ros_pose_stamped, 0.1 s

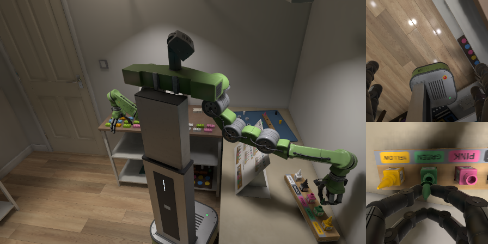R 53 -790 140, -3 -2 -100, 85 52 -3, 6, tips 18 -11 145, 18 11 144, -18 5 144, -18 -5 144. L 77 543 162, 0 0 -100, 96 -30 0, 126, tips 18 74 147, 18 -74 147, -18 -74 147, -18 74 147. Base. Camera -868 -592 1061, 71 45 -54, 50 -86 -5
right_pose: {position: {x: 0.0532, y: -0.7897, z: 0.1403}, orientation: {x: -0.489, y: -0.872, z: 0.015, w: 0.007}}
right_gripper: {position: 0.0063}
right_thumb: {thumb_x: 0.0182, thumb_y: -0.0113, thumb_z: 0.1453}
right_index: {index_x: 0.0184, index_y: 0.0109, index_z: 0.1445}
right_middle: {middle_x: -0.0184, middle_y: 0.0049, middle_z: 0.1439}
right_ring: {ring_x: -0.0184, ring_y: -0.0051, ring_z: 0.1442}
left_pose: {position: {x: 0.0767, y: 0.5425, z: 0.1616}, orientation: {x: -0.805, y: -0.593, z: -0.002, w: 0.000}}
left_gripper: {position: 0.1261}
left_thumb: {thumb_x: 0.0184, thumb_y: 0.0740, thumb_z: 0.1466}
left_index: {index_x: 0.0184, index_y: -0.0741, index_z: 0.1465}
left_middle: {middle_x: -0.0184, middle_y: -0.0741, middle_z: 0.1465}
left_ring: {ring_x: -0.0184, ring_y: 0.0741, ring_z: 0.1465}
base: {forward: 0.0000, left: 0.0000, turn_left: 0.000}

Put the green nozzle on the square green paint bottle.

right_pose: {position: {x: 0.0552, y: -0.7897, z: 0.1220}, orientation: {x: -0.489, y: -0.872, z: 0.019, w: 0.006}}
right_gripper: {position: 0.0000}
right_thumb: {thumb_x: 0.0182, thumb_y: 0.0051, thumb_z: 0.1363}
right_index: {index_x: 0.0184, index_y: -0.0134, index_z: 0.1320}
right_middle: {middle_x: -0.0184, middle_y: -0.0172, middle_z: 0.1313}
right_ring: {ring_x: -0.0184, ring_y: 0.0178, ring_z: 0.1303}
left_pose: {position: {x: 0.0766, y: 0.5426, z: 0.1617}, orientation: {x: -0.805, y: -0.593, z: -0.002, w: 0.000}}
base: {forward: -0.0001, left: 0.0000, turn_left: 0.000}
